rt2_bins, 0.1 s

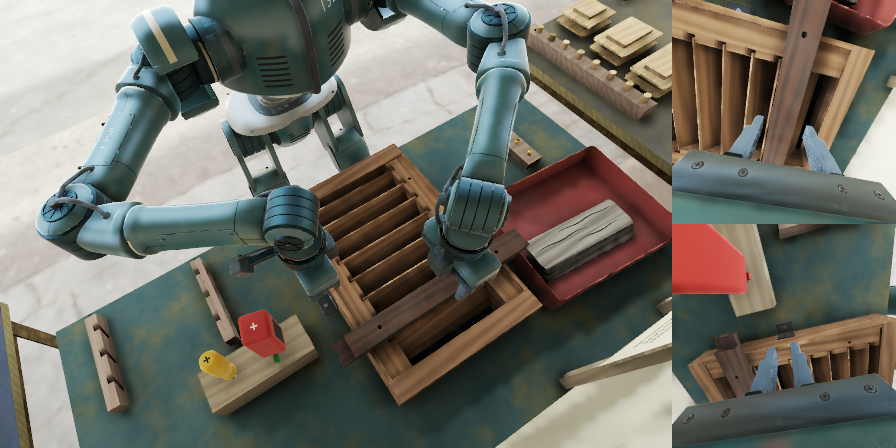R 467 -191 148, -1 0 -100, -100 0 1, 19. L 574 3 129, 4 -1 -100, 100 -1 4, 56. Base. Camera 708 -236 743, -46 19 -87, 51 86 -8

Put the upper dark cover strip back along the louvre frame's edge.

0 128 128 128 128 128 128 211 128 123 128 128 131 129 126 128 128 128
